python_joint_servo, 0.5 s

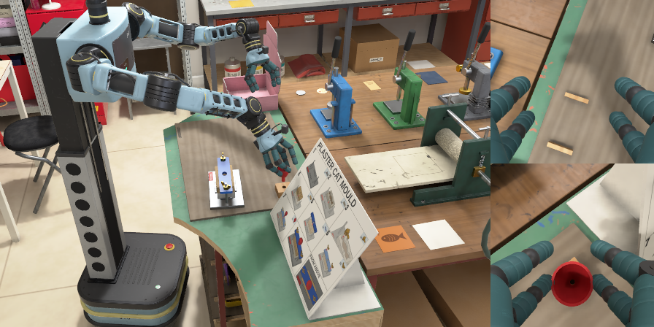R joints 92 28 -120 74 -125 55 1, 672 -235 968, 57 -26 -78, -40 -92 0, 32, tips 18 -24 131, 19 24 131, -19 26 131, -19 -26 132. L joints 50 39 -40 93 -109 78 -110, 584 145 1068, 32 -48 -82, -83 -56 0, 75, tips 19 46 131, 19 -45 131, -19 -45 131, -19 45 131. Torso joints 795. Base. Camera 673 -1583 1903, -8 82 -57, 100 8 -2
right.servo_j([1.601, 0.494, -2.094, 1.294, -2.181, 0.955, 0.020])
right.gripper.move(0.032)
right.move_thumb(0.018, -0.024, 0.131)
right.move_index(0.019, 0.024, 0.131)
right.move_middle(-0.019, 0.026, 0.131)
right.move_ring(-0.019, -0.026, 0.132)
left.servo_j([0.876, 0.681, -0.698, 1.622, -1.895, 1.356, -1.927])
left.gripper.move(0.075)
left.move_thumb(0.019, 0.046, 0.131)
left.move_index(0.019, -0.045, 0.131)
left.move_middle(-0.019, -0.045, 0.131)
left.move_ring(-0.019, 0.045, 0.131)
torso.move(0.795)
base.move(0.000, 0.000, 0.000)

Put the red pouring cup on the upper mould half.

right.servo_j([1.837, 0.958, -2.201, 2.016, -2.369, 0.906, -0.120])
right.move_index(0.019, 0.024, 0.132)
right.move_middle(-0.019, 0.013, 0.128)
right.move_ring(-0.019, -0.013, 0.128)
left.servo_j([0.875, 0.681, -0.698, 1.621, -1.896, 1.355, -1.928])
left.move_middle(-0.019, -0.046, 0.131)
